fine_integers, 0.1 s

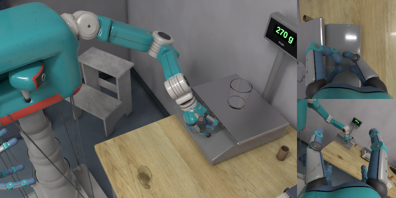R 428 -108 1211, -6 100 -7, 95 4 -29, 126, tips 0 -73 123, 72 0 123, 0 72 123, -72 0 123. L 513 473 967, 52 27 -81, 45 -89 0, 6, tips 0 0 123, 19 0 91, 0 -20 91, -19 0 91. Camera 940 -101 1785, -58 43 -69, 59 80 0
42768,-10833,121109,-13539,-10659,-9123,12610,0,-7254,12322,7235,0,12329,0,7236,12329,-7235,0,12329,51340,47296,96710,-27814,-6569,-9005,638,0,0,12339,1932,0,9130,0,-1978,9124,-1908,0,9098

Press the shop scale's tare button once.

42721,-10870,121134,-13530,-10665,-9132,12610,0,-7253,12323,7235,0,12329,0,7235,12329,-7235,0,12329,51046,45956,99971,-27803,-6572,-9019,600,0,8,12359,1871,0,9155,0,-1990,9116,-1919,0,9090
